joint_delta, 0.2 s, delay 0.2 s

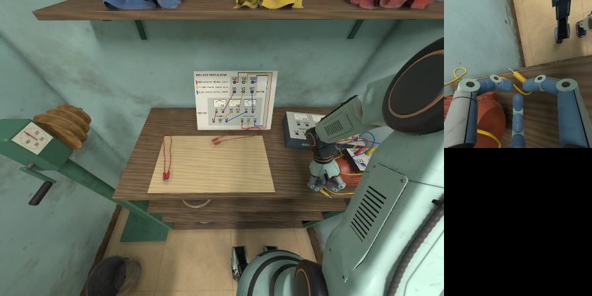R joints 18 22 121 -33 50 -36, 283 -216 938, -37 -36 -86, 62 59 -51, 19, tips 0 -17 132, 15 9 133, -15 9 132. Torso joints 279. Base. Camera 46 209 1521, 60 -1 -80, -1 -100 0

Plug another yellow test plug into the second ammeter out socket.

R504504504494491504501i500500500m500500500 B500500500
